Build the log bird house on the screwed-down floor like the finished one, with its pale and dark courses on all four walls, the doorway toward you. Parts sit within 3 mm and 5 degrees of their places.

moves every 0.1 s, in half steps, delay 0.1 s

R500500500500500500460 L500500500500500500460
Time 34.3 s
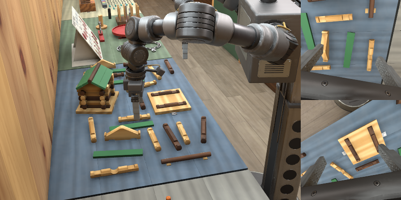C529 R533648627500600500494500400110e529563686 L482658519500600500494500400110e527568482

R500500500500500500460 L500490500500500500460
R500500500500500500460 L500476500500500500460
R502500501500500500460 L500464500500500500460
R502500501500500500460 L502460501500500500460
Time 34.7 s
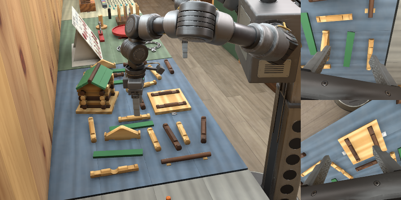C529 R533648627500600500494500400080e529563686 L482655519500600500494500400074e527567482

R502500501500500500467 L502468501500500500473
hold
hold
hold
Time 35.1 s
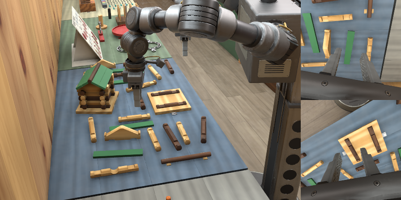C529 R533648627500600500494500400040e529563686 L482650519500600500494500400040e529564482

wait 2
R500498500
R497498503500506500500
R489498510502516501500
R481496524504534502500e511490516
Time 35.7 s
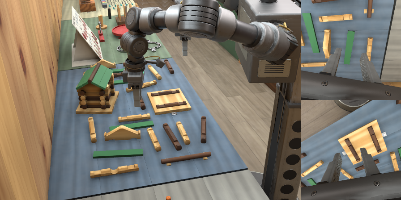C529 R533648627500600500493500400040e529563686 L482650519500600500494500400040e529564482

R470492537505552502500e518482523
R462486551505570502500e526476531
R455484563505584502500e531476540
R449480576507598505500e535474544
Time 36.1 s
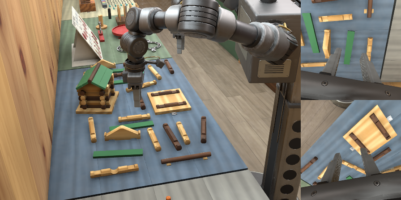C529 R528647633500600503463503407040e532560690 L482650519500600500494500400040e529565482

R447478586506610507500e542474549
R448472597505620509500e547474552
R450470607503630508500e552474556
R456468614502634510500e556476556
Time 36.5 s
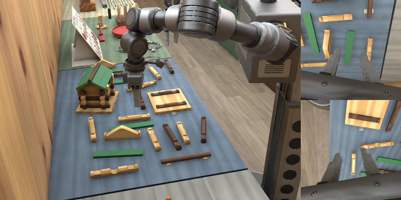C529 R519643647500600507416503445040e540555699 L482650519500600500494500400040e529565482

R462470616500634509500e557480554
R470470618499632508500e559484555
R479472617499628508500e558488552
R487474613497624507500e557492549
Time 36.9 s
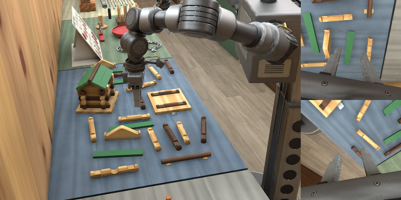C529 R510637672501600507409498541040e551552710 L482650519500600500494500400040e529564482

R493480604497614507500e553496543
R498482593496602505500e547498538
R502488580497586503500e539500530
R504490565497570503500e533502525
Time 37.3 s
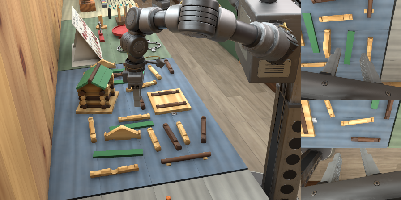C529 R508633690501600503457497590040e561551719 L482650519500600500494500400040e529565482

R504494550497554503500e526502520
R503496532497536501500e517500512
R502498516500520500500
hold
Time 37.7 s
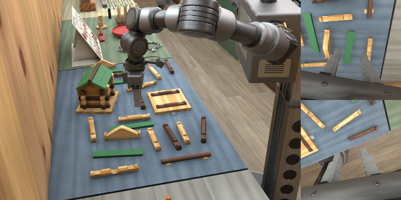C529 R509631703500600500503500600040e567551723 L482650520500600500494500400040e529564482

R500498500
hold
hold
hold
